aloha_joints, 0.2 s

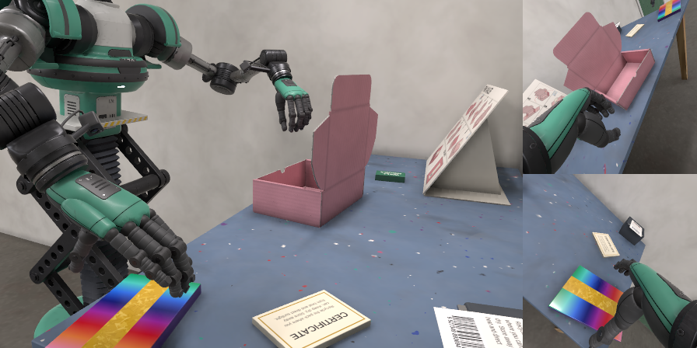R joints 45 52 -16 48 75 -60 -38, 575 -563 844, 2 5 -100, 99 14 3, 96, tips 15 -27 114, 21 121 115, 3 122 116, -13 121 113, -28 118 91. L joints 47 53 -41 110 65 -62 0, 525 163 930, 7 -5 -100, -75 65 -9, 30, tips 15 -24 125, 21 -69 126, 4 -70 125, -12 -69 121, -28 -71 109. Torso joints 258. Base. Camera 890 -914 1089, -37 89 -25, 92 38 1
[0.821, 0.930, -0.713, 1.914, 1.142, -1.083, 0.005, 0.31, 0.015, -0.024, 0.125, 0.021, -0.069, 0.126, 0.004, -0.070, 0.125, -0.012, -0.069, 0.121, -0.028, -0.071, 0.109, 0.793, 0.916, -0.277, 0.833, 1.311, -1.048, -0.671, 1.00, 0.015, -0.027, 0.114, 0.021, 0.121, 0.115, 0.003, 0.122, 0.116, -0.013, 0.121, 0.113, -0.028, 0.118, 0.091, 0.258, 0.000, 0.000, 0.000]

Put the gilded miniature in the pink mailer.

[0.821, 0.930, -0.713, 1.914, 1.142, -1.083, 0.005, 0.31, 0.015, -0.025, 0.125, 0.021, -0.069, 0.126, 0.004, -0.070, 0.125, -0.012, -0.070, 0.121, -0.028, -0.071, 0.109, 0.794, 0.913, -0.277, 0.827, 1.311, -1.046, -0.675, 1.00, 0.015, -0.027, 0.114, 0.021, 0.121, 0.115, 0.004, 0.122, 0.116, -0.013, 0.122, 0.112, -0.028, 0.118, 0.091, 0.258, 0.000, 0.000, 0.000]
